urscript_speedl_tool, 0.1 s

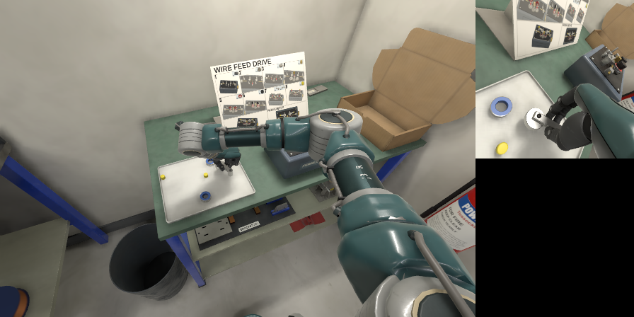R -43 532 450, 0 100 0, 74 0 67, 8, tips 15 34 124, 23 57 126, 6 58 125, -10 41 57, -22 41 52. Camera 1442, 0 74 67, 100 0 0

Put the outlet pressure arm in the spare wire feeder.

speedl(in_tool([-0.087, 0.171, -0.141, 0.00, 0.00, -0.69]), a=5)
rq_move(255)
set_thumb([0.000, 0.000, 0.000])
set_index([0.000, 0.000, 0.000])
set_middle([-0.001, 0.009, 0.005])
set_ring([0.000, 0.000, 0.000])
set_little([0.000, 0.000, 0.000])
